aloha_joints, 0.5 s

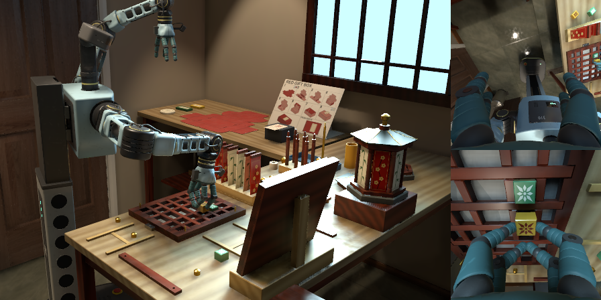R joints 72 95 -84 120 87 -91 98, 314 -427 61, -20 -6 -98, 29 -96 0, 25, tips 19 -20 131, 19 21 131, -19 7 130, -19 -4 130. L joints 164 11 -135 64 -20 111 -54, 396 113 503, 0 0 -100, 0 -100 0, 112, tips 19 66 131, 19 -66 131, -19 -66 131, -19 66 131. Torso joints 666. Base. Camera -323 -1882 765, 43 85 -30, 89 -45 2
[2.860, 0.187, -2.349, 1.112, -0.354, 1.936, -0.949, 1.00, 0.019, 0.066, 0.131, 0.019, -0.066, 0.131, -0.019, -0.066, 0.131, -0.019, 0.066, 0.131, 1.256, 1.661, -1.459, 2.086, 1.520, -1.593, 1.704, 0.22, 0.019, -0.020, 0.131, 0.019, 0.021, 0.131, -0.019, 0.007, 0.130, -0.019, -0.004, 0.130, 0.666, 0.000, 0.000, 0.000]

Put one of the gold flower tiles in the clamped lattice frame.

[2.859, 0.187, -2.349, 1.111, -0.354, 1.936, -0.949, 1.00, 0.019, 0.066, 0.131, 0.019, -0.066, 0.131, -0.019, -0.066, 0.131, -0.019, 0.066, 0.131, 1.233, 1.650, -1.478, 2.078, 1.501, -1.556, 1.709, 0.09, 0.019, -0.009, 0.127, 0.019, 0.003, 0.124, -0.019, -0.007, 0.123, -0.019, 0.010, 0.122, 0.666, 0.000, 0.000, 0.000]
